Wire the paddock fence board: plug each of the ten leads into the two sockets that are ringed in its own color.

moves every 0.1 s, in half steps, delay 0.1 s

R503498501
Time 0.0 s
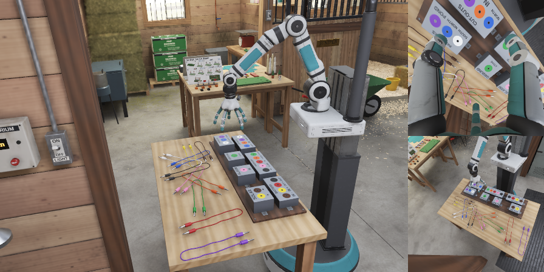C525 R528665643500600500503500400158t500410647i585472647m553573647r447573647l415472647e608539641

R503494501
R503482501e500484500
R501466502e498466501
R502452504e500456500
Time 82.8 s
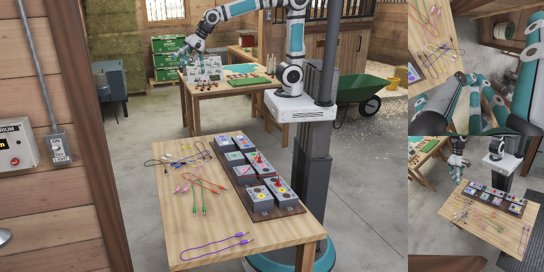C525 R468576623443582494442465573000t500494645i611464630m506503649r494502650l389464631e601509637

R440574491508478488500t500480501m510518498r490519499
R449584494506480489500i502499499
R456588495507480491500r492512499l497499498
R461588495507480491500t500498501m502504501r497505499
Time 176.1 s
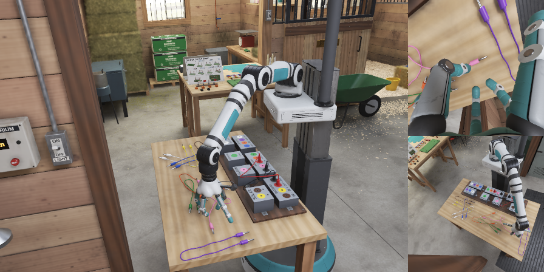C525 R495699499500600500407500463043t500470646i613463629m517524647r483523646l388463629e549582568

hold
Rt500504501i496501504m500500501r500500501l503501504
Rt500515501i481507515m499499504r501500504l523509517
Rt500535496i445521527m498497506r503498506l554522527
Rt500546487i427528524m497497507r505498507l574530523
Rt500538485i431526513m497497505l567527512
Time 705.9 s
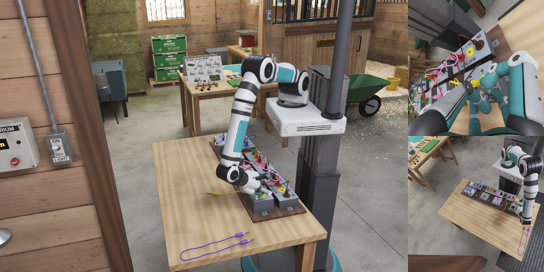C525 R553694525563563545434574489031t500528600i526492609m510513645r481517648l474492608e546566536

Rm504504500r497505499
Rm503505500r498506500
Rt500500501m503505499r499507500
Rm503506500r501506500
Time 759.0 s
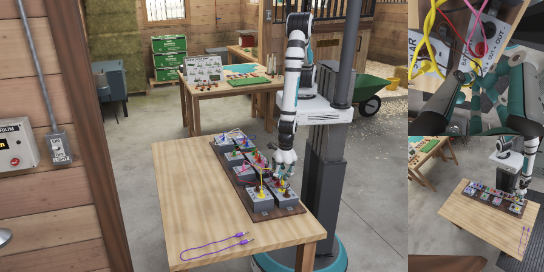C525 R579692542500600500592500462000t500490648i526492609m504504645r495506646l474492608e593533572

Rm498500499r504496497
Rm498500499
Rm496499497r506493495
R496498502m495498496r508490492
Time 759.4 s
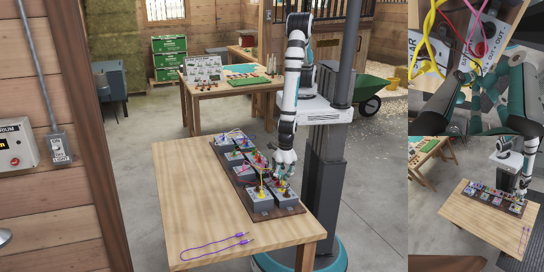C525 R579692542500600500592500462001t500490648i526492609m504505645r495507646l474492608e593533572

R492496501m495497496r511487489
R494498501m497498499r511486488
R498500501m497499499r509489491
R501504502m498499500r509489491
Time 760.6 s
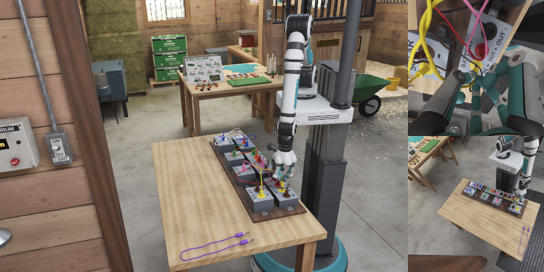C525 R579694543500600500592500462001t500490648i526492609m506504645r496506646l474492608e592534571

hold
hold
R501500502
hold
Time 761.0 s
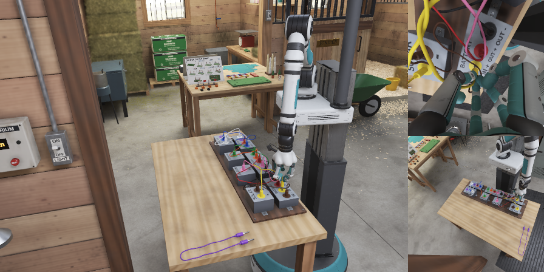C525 R580695543500600500592500462001t500490648i526492609m506504645r496506646l474492608e592535571

hold
R501504502
R503508501
R503512501
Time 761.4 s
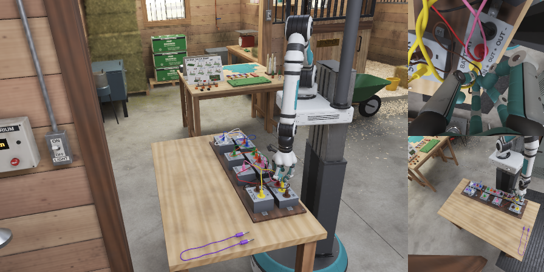C525 R580696543500600500592500462001t500490648i526492609m506504645r496506646l474492608e592535570

R501516502r502496498
R501516502r504494496
R502514504m496499498r505491494
R502512504m494499497r507488492
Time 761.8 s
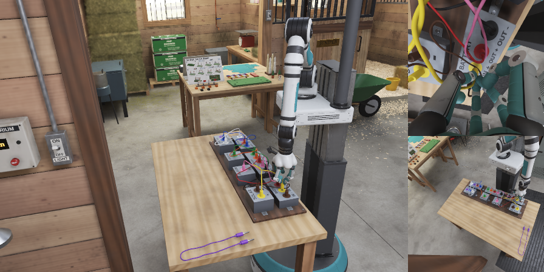C525 R580698543500600500592500462001t500490647i526492609m505505645r495507646l474492608e591537568

R501510502m492497496r508485490
Rm490496495r508485489
hold
Rm498499499r503496497
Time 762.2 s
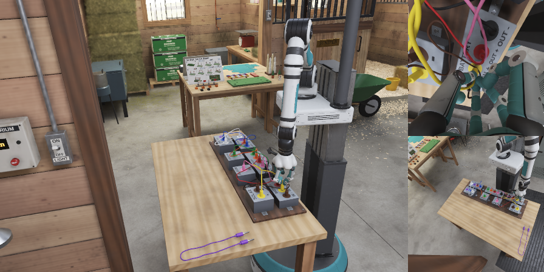C525 R580699543500600500592500462000t500490648i526492609m504504645r495507646l474492608e591538568

R501508502m497498498r506493495
R501510502r508491493
Rm495497496r510487490
R501506502m494496495r511486489
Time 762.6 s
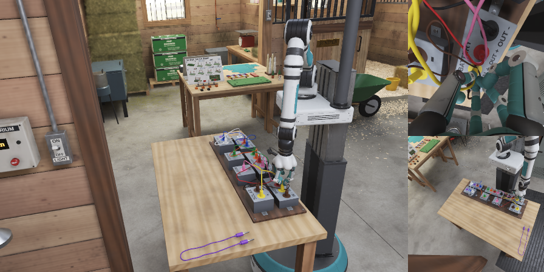C525 R580700543500600500592500462001t500490648i526492609m504504645r495507646l474492608e591538567

Rm492495494r511486488
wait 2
R501502502
R501498502
R501498502
hold
Rm498500500r503497498
Rr505494496
Rt500495499m505508501r495507501
Rt500488499m504508501r495507501
Rt500488499m504508501r495507501
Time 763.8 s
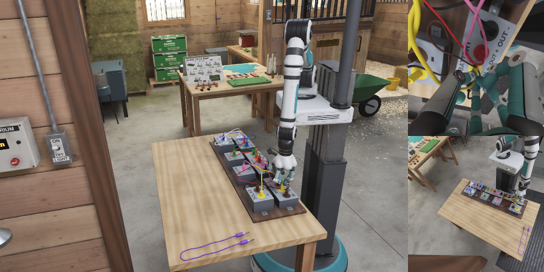C525 R580699543500600500592500462002t500489647i526492609m505505645r495508646l474492608e591538567

Rt500488498m505508500r495507500
Rt500486500m505507500r495507500
Rt500490500m506508500r494507500
Rt500495501m507510502r494508500
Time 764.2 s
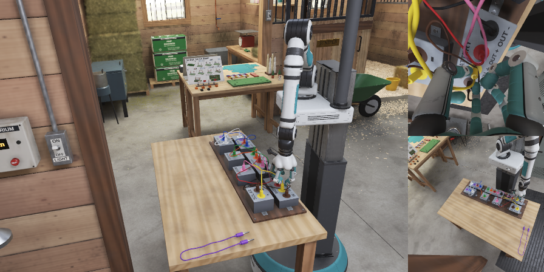C525 R580700543500600500592500462025t500474646i526492609m511514645r490515646l474492608e591538567

Rr493508501
hold
Rt500501500
hold
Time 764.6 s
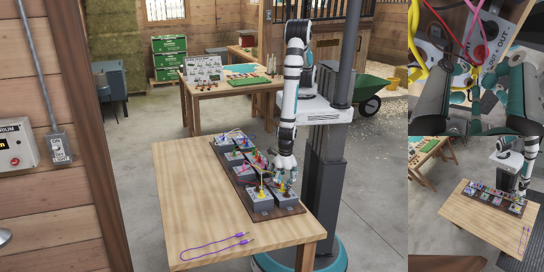C525 R580700543500600500592500462042t500469647i526492609m517523647r485521646l474492608e591538567

Rr498503501
hold
R501496502500502500500
R501484502500514500500
R501470502500526500500
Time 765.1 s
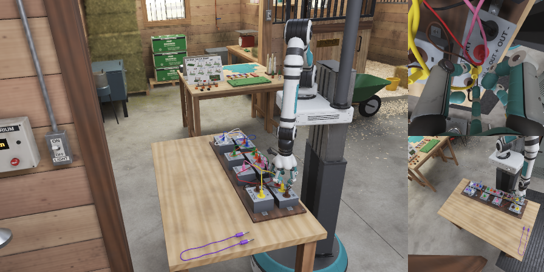C525 R580698543500600500591500458043t500469647i526492609m517524647r484523646l474492608e591537568

R501464502500532500500
R501466502500532500500
R501468502500532500500
R501468502500530500500
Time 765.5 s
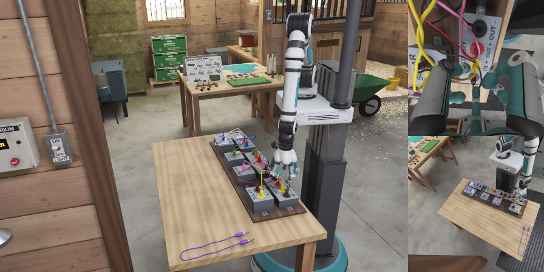C525 R580692543500600500580500440044t500469647i526492609m517524647r483525647l474492608e593533572

R501480502500518500500
hold
hold
hold
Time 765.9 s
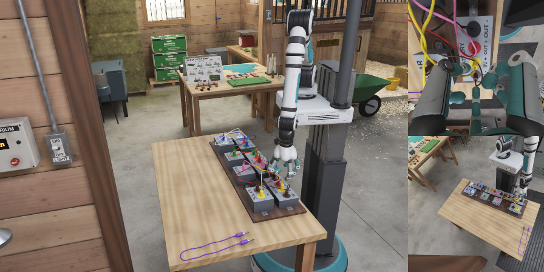C525 R580689543500600500573500431045t500469647i526492609m517524647r482525647l474492608e595530575

R498500501503486497500
R494504502508472492500
R494506501509468492500
R494506501511468491500
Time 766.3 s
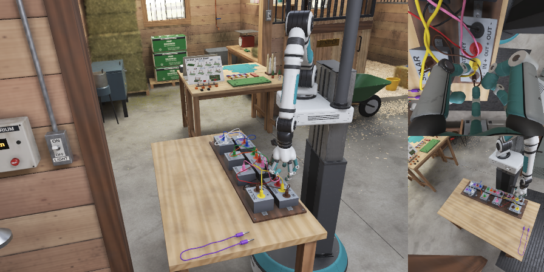C525 R579690543504600505583500444045t500469647i526492609m517524647r482525647l474492608e593532573

R494506501511468491500
R494506501509468492500
R496506500509468492500
R496506500509468492500
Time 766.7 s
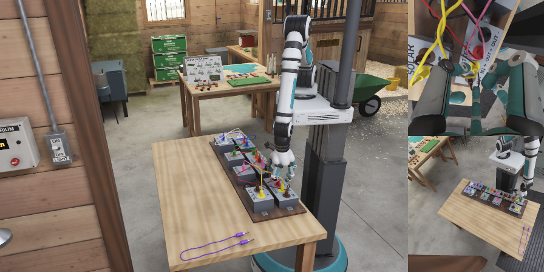C525 R578691543508599515594497466045t500469647i526492609m517524647r482525647l474492608e591536570

R496506500510468493500
R494506501510468493500
R494506501509466492500
R496510500509470492500
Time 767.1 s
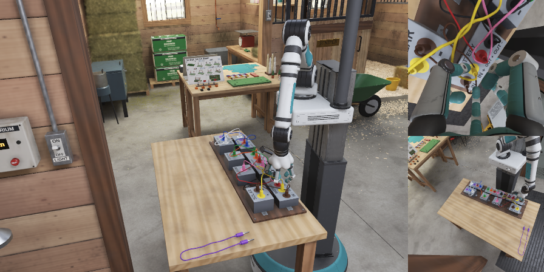C525 R576693543509597525599493490044t500470647i526492609m517524647r482525647l474492608e589540567

R498526501507482495500
R501542502502494499500
R503546501
R503540501
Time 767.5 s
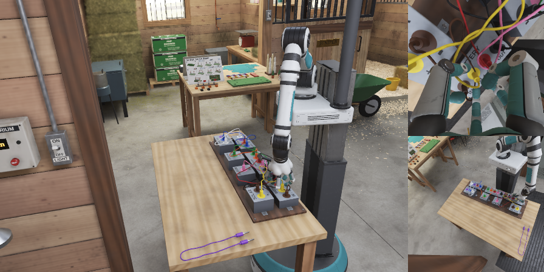C525 R576700543509595528600491498045t500470647i526492609m517524647r484526647l474492608e587547562

R503532503
R502522506
R504512509502504499500
R508504514504508498500
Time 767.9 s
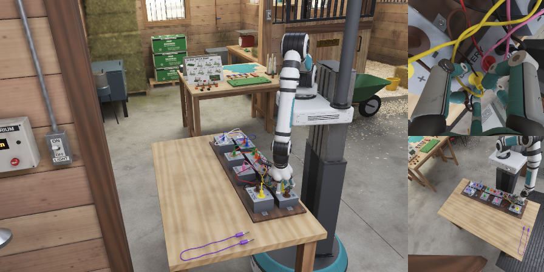C525 R576705543509596528600491498045t500470647i526492609m517524647r483526647l474492608e587550559

R510500518504510500500
R509498520504510500500
R508498523504510498500
R507500521504508498500
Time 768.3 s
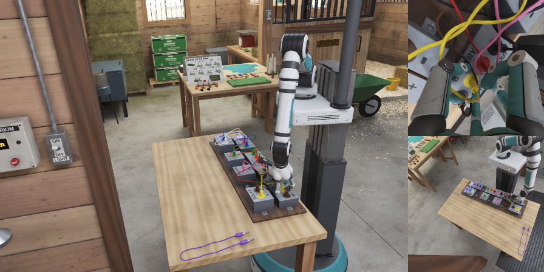C525 R578706546512595530599490491045t500470647i525491608m517524647r482525647l474492608e586551559

R503500518504506498500
R503500516
hold
hold
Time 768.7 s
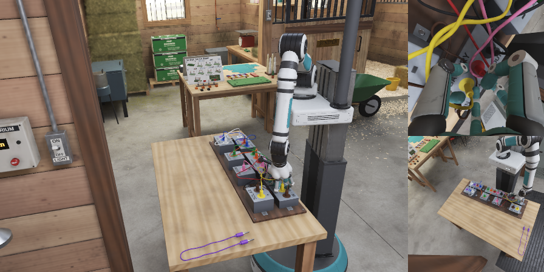C525 R578705549514594531599490487045t500470647i525492608m517524647r482524647l474492608e585550560

hold
hold
R502494499
R504488494498500501500
R504480489489504505500
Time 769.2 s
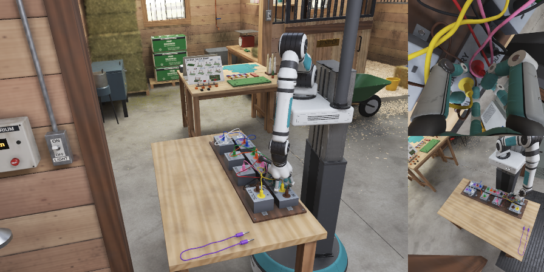C525 R578704548514594531599490487045t500470647i525492608m517524647r482525647l474492608e585550561

R504474489479508511500
R503474492473512514500
R503476492471516515500
R506484489471516515500
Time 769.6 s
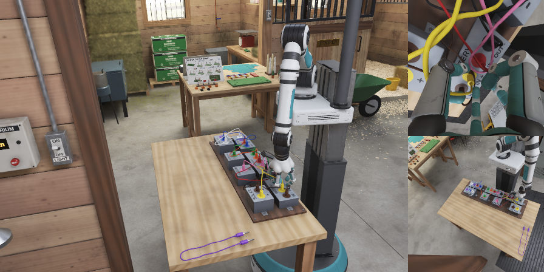C525 R579700546508598516598495481045t500470647i526492608m517524647r482525647l474492608e588543565

R507490486474514516500
R507496491484508509500
R503500497494502502500
hold
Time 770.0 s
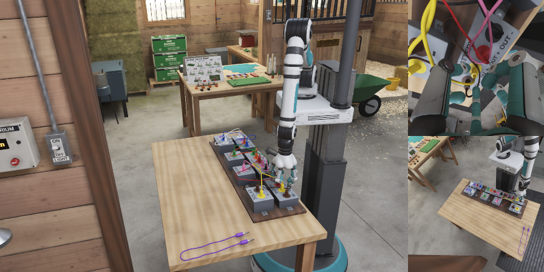C525 R580699543501600500596500474045t500470647i526492608m517524647r483525647l474492608e591538568

hold
hold
Rt500510500m495492500r505492501
Rt500512502m495493501
Rt500512502m495493501
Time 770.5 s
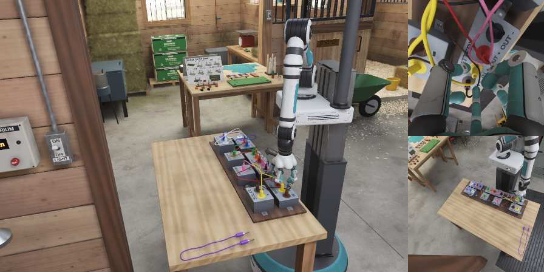C525 R580699543501600500596499474038t500474647i526492608m516522647r485522648l474492608e591538568

Rt500513499m495493500r505492500
Rm495493500r505493500
Rm494492499r506492499
Rm493491497r507490497
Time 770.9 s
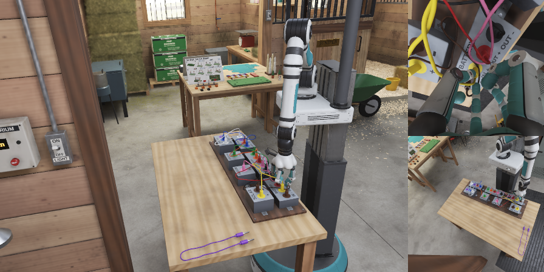C525 R580699543501600500596499474017t500487647i526492608m511515648r489515648l474492608e591538568

Rt500503500m493491496r506491496
Rt500504500
Rt500504500
Rt500504499m496497498r505496497
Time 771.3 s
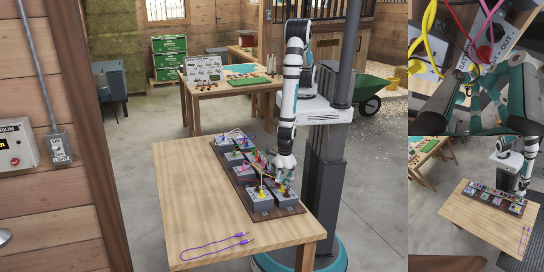C525 R580699543501600500596499474002t500490648i526492608m505506646r494507646l474492608e591538568

Rt500504497m494495496r508493494
Rt500504496m492493494r511490492
R501506502t500503495m490491492r513489490
R501512502t500504494m488491490r514488488
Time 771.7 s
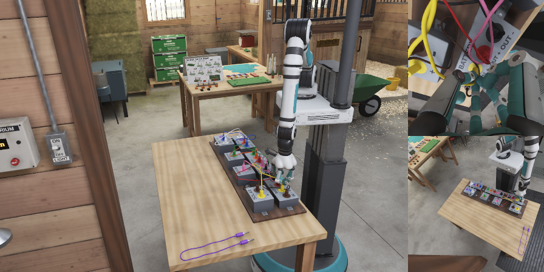C525 R580699543501600500596500474000t500489647i526492608m505504645r495505645l474492608e591538568

R502516504m486491489r514489488
R502520504t500503501m496501500r502499499
R500524504t500507501
R497520503t500513499m497502500
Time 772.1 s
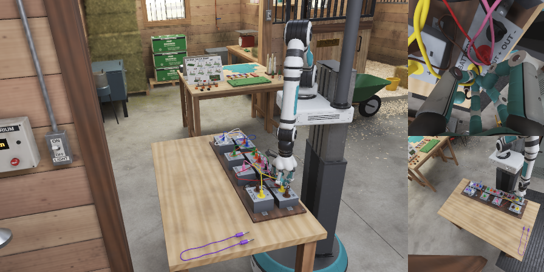C525 R580701543500600500596500474000t500487648i526492608m505502644r495504645l474492608e590540566

R497512503t500513498m496503500r504499498
R501504502500500500500t500514495m493502500r506496496
R503500503t500512493m491499498r508492494
R503498503t500508492m489495496r510487491
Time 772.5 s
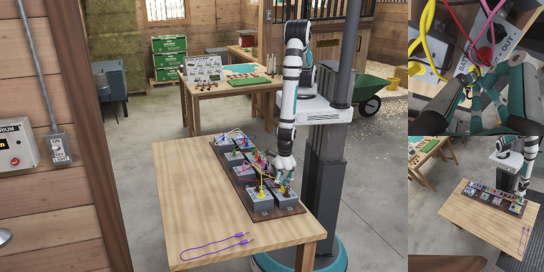C525 R579700543500600500596500473001t500492649i526492608m505507646r495508646l474492608e591539567

R503498503t500497496m488492494r509486490
R503498501t500493497m487491492r510485488
hold
Rt500505500m499500498r504499498
